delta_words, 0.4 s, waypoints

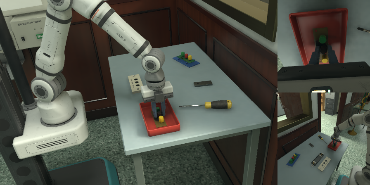R 4 626 876, 1 100 0, 99 -1 16, 21. Base. Camera 1414, -6 51 86, 99 12 0

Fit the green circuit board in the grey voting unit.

R right 0 tipaway 0 open 13 B500500500
